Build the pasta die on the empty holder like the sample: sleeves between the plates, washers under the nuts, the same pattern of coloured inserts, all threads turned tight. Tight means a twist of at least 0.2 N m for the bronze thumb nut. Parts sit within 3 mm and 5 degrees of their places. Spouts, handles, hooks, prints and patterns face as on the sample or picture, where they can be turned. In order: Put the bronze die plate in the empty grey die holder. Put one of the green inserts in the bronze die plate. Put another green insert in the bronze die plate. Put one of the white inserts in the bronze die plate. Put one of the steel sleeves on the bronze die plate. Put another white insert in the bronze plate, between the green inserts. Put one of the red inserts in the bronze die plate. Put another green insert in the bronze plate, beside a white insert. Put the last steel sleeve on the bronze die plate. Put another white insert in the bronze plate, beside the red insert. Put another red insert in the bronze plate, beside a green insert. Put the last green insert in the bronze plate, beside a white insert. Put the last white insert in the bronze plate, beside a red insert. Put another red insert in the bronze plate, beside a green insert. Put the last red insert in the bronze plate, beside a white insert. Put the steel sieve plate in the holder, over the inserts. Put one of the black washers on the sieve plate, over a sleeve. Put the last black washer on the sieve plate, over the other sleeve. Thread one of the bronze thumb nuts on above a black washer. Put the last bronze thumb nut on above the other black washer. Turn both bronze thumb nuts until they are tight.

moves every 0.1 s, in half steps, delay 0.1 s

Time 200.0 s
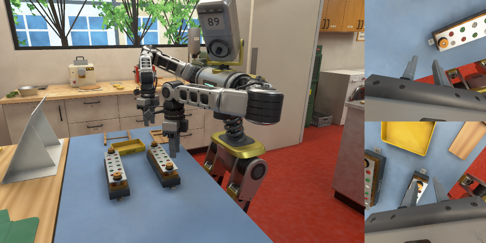C518 R459591517500600500551500586035e453516586 L490592437500600499525501597034e546538391

hold
hold
hold
hold
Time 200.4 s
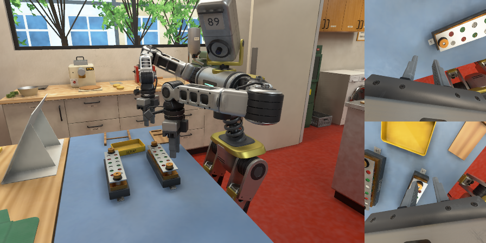C518 R459591517500600500551500586035e453516586 L490592437500600499525501597034e546538391

done
